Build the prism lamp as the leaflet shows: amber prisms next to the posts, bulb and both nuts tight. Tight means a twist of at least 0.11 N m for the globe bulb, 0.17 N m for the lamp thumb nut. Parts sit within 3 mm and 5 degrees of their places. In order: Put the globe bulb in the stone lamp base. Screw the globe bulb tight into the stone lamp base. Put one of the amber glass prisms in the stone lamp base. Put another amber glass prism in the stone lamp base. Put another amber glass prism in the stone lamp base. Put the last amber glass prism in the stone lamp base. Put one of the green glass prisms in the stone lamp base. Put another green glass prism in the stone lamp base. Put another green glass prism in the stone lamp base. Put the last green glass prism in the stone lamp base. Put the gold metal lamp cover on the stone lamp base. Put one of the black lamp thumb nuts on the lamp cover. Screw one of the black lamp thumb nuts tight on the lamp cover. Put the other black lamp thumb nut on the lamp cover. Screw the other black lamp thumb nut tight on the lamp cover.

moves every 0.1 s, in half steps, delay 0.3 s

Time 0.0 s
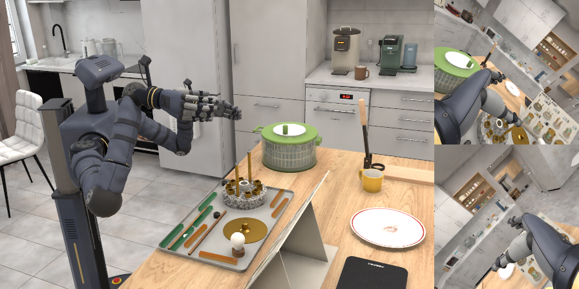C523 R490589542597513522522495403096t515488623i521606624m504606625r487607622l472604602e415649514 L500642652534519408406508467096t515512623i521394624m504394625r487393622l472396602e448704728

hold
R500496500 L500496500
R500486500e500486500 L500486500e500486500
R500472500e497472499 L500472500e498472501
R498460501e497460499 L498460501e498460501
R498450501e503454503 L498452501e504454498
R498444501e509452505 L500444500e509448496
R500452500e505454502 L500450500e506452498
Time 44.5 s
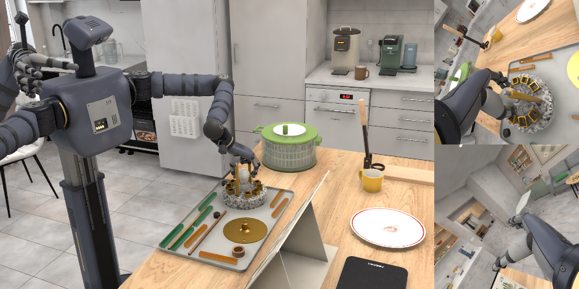C523 R408553491592513462463495407096t515488623i521606624m504606625r487607622l472604602e330613512 L515688617498599513402500481051t515487624i524420625m507420625r490460565l478460558e500622685

hold
L500502500500500502500
L500500500
hold
Lt500496500i499504500m499504500
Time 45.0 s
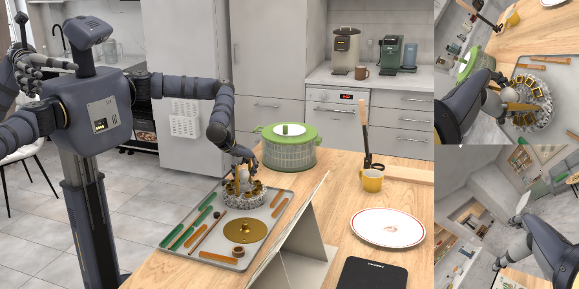C523 R408553492592513462463495407096t515488623i521606624m504606625r487607622l472604602e330613512 L515688617495599513409501458051t515487624i524420625m507420625r490460566l479461560e500625679

Lt500495500i499505500m499505500
Lt500495500i500505500
Lt500496500i500505500m500505500
Lt500496500i500505500m500505500
Lt500501500i500505500m500505500
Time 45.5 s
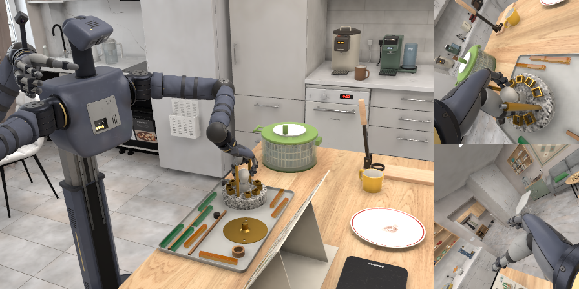C523 R408553491592513462463495407096t515488623i521606624m504606625r487607622l472604602e330613512 L515688617494599513409500458046t515484624i524423626m506423625r490460566l479461560e500624679

Lt500498500i500501500m500501500
Lt500492499i500503499m500503499r500500498l500499498
Lt501485497i499505498m500505498r500500497l501500497
Lt501484497i499506499m500506498l501499497
L500500500500502500500i499508499m500507498r500500497l501499497
L500500500500518500500t500488498i499507499r500500497
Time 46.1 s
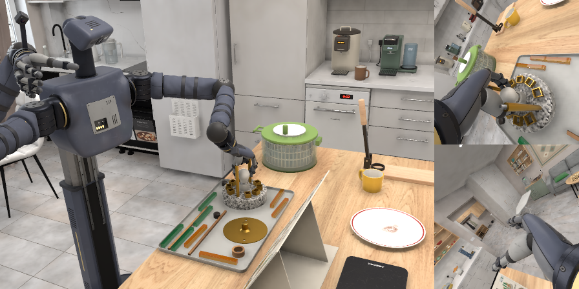C523 R408553492592513462463495407096t515488623i521606624m504606625r487607622l472604602e330613512 L515688617494599513409500458039t515482624i524428625m506427625r490460565l478461559e500624679

L500500500500538500500t500490499i499506499m500506499l500500498e501486529
L498498500498560500500r500500497l500500498
L498500500498576500500i500505499l500500498
L498500500500582500500m500505498r500499497l500499498e493482572
L499500502500584500500
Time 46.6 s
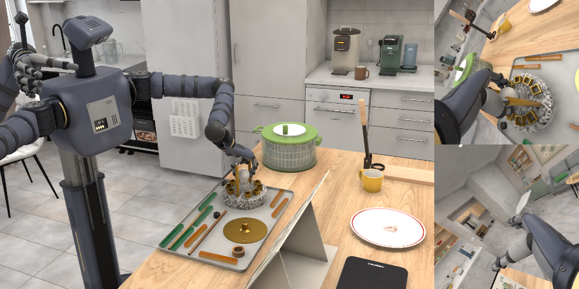C523 R408553491592513462463495407096t515488623i521606624m504606625r487607622l472604602e330613512 L515688617496599514403500476038t515481624i523429625m506427625r490460561l479460555e500623682

L499500502500584500500t500487497i499506499m500506498r500499498l500499498
L499500502498584500500t500485497r500499498
L499500502498584500500t500484497i499507499m500507498e480482567
L499500502498582500500r499499499
L499500502498582500500t500485497r499499499
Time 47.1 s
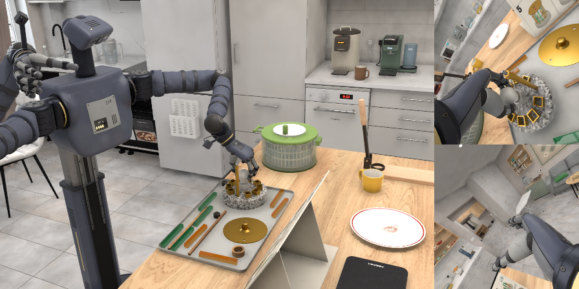C523 R408553491592513462463495407096t515488623i521606624m504606625r487607622l472604602e330613512 L515688617508599512418499557037t516481624i524429625m506428625r490459557l478459552e497619704

L501500504500582500500r499498499e487480532
L501500504500568500500
L502500501498550500500
L502498501499528502500
hold
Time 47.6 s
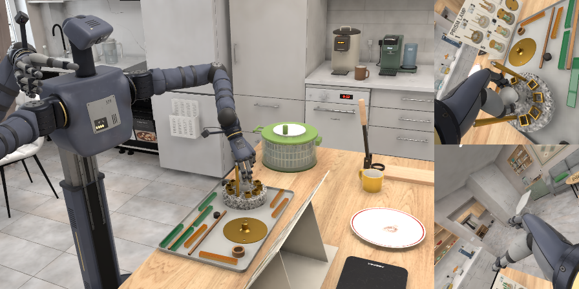C523 R408553491592513462463495407096t515488623i521606624m504606625r487607622l472604602e330612512 L515689617514599505472499596037t516480624i524429626m506427625r490457556l478459551e493615713

hold
hold
L502498500500498500500t500489498i499506499m500505499
L502500500500494500500t500496500i500502500m500502500
L500500500500478500500t500501500i500499500m500499500
L500500500500460500500t500502500i500498500m500498500
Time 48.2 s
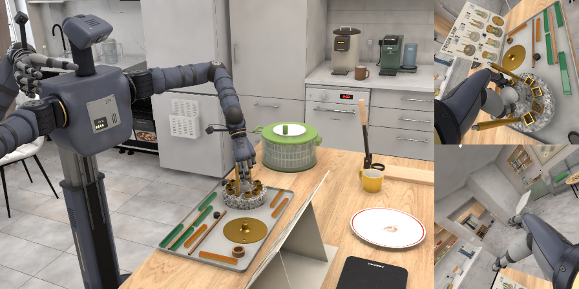C523 R408553491592513462463495407096t515488623i521606624m504606625r487607622l472604602e329612512 L515689617513599502489500599037t516480624i524429626m506427625r489457556l478459551e493614714

L500500500500440500500t500503500i500497500m500497500
L501500498500424500500t500504500i500496500m500496500
L501500498500418500500i499493500m500495500r500502504l500501502
L501500498500416500500t499503500r500501503l501502505
L499500496502416500500i499497500r500502507l500501504
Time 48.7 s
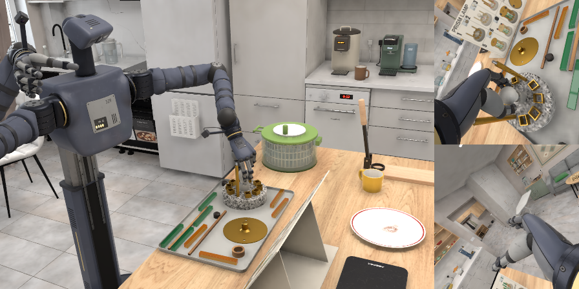C523 R408553492592513462463495407096t515488623i521606624m504606625r487607622l472604602e329612512 L515689617512599507455499589043t516483624i525426626m506425626r489457556l478459551e493615713

L500500498502416500500r500500504
L501500498502418500500r500500504l500500502
L500502500502418500500r500500502e515508422
L500502500502416500500r500500502e513500420
L500500500502418500500r500500502l501500502
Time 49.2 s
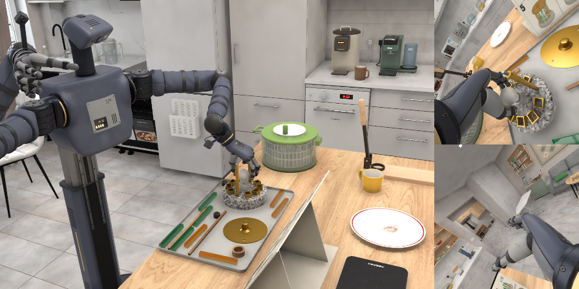C523 R408553491592513462463495407096t515488623i521606624m504606625r487607622l472604602e329612512 L515688617504599513406500533051t515487625i524420626m506420626r490459562l478460556e498620700

L500500500502432501500r500500502
L498500500502450501500
L498500500502472501500r500501501l500500501
hold
Ll500501501
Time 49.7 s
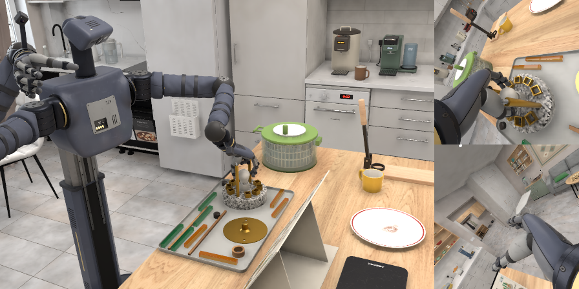C523 R408553491592513462463495407096t515488623i521606624m504606625r487607622l472604602e330613512 L515688617496599513406500465052t515487625i524420626m506420626r490459565l479460558e500623682

hold
Lt500496500i500505500m500505500
Lt500495500
Lt500495500i500506500m500505500
Lt500495500i500507500m500505500
Lt500496500i500507500m500505500
